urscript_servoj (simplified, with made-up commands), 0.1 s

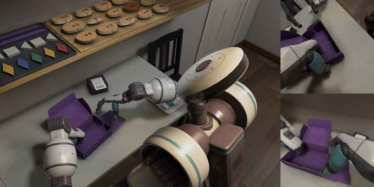R joints 59 43 -56 124 34 -64 73, 612 -2 924, -4 47 -88, 100 8 0, 96, tips 22 0 153, 30 115 155, 6 117 154. L joints 49 40 -32 104 66 -90 -48, 616 228 828, -1 26 -97, -9 96 26, 0, tips 22 -43 152, 25 -70 154, 9 -57 78. Torso joints 493. Base. Camera -151 662 2087, 45 -56 -69, -73 -67 7
right: servoj([1.0374, 0.7480, -0.9725, 2.1634, 0.6020, -1.1236, 1.2754])
right: rq_move(50)
right: set_thumb([0.022, 0.000, 0.153])
right: set_index([0.030, 0.115, 0.155])
right: set_middle([0.006, 0.117, 0.154])
left: servoj([0.8546, 0.7054, -0.5520, 1.8219, 1.1434, -1.5661, -0.8416])
left: rq_move(255)
left: set_thumb([0.022, -0.043, 0.152])
left: set_index([0.025, -0.070, 0.154])
left: set_middle([0.009, -0.057, 0.078])
set_torso([0.493])
set_base([0.000, 0.000, 0.0000])

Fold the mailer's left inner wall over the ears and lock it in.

right: servoj([1.0824, 0.6801, -1.0150, 2.1623, 0.5373, -1.2592, 1.2824])
right: rq_move(79)
right: set_thumb([0.022, 0.009, 0.153])
right: set_index([0.030, 0.110, 0.155])
right: set_middle([0.006, 0.108, 0.154])
left: servoj([0.8494, 0.7060, -0.5488, 1.8171, 1.1480, -1.5592, -0.8487])
left: set_thumb([0.023, -0.052, 0.149])
left: set_index([0.025, -0.065, 0.153])
left: set_middle([0.009, -0.056, 0.079])
set_base([0.000, 0.000, 0.0005])
